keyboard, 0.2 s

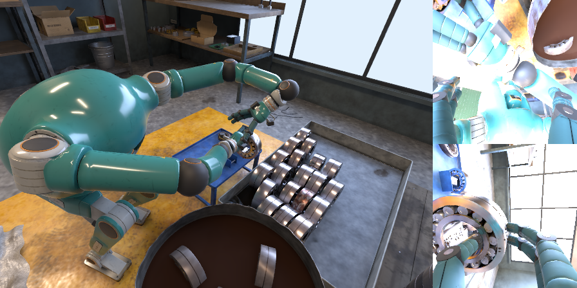R 175 575 853, 58 15 80, 9 -99 12, 28, tips 0 -36 146, 12 9 143, -12 9 143. L 96 474 723, -71 70 -8, 11 0 -99, 126, tips 0 82 141, 12 -81 143, -12 -81 143. Base. Camera 1114, 3 60 80, 100 -5 0

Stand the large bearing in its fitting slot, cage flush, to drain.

R> x15 L> x1 B -28 28 -1.0
